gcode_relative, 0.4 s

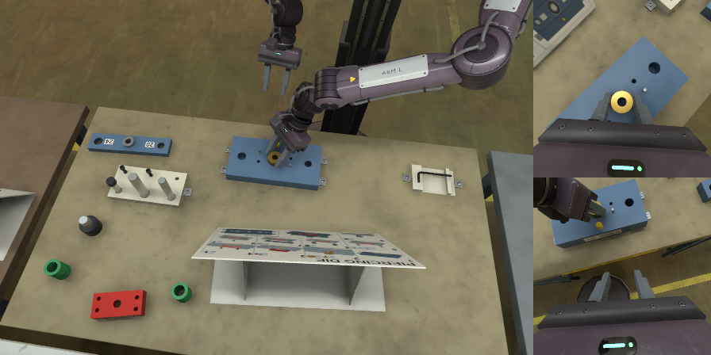R 220 -235 106, 46 -3 -89, -6 -100 0, 42. L 412 -185 50, 36 -33 -87, -69 -73 -1, 39. Base. Camera 914 -74 902, -45 -12 -89, -25 97 -1

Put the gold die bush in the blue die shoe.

T2 G91 G1 X0.3 Y0.6 Z-0.2 A-0.4 B-0.2 C0.0 S66.3
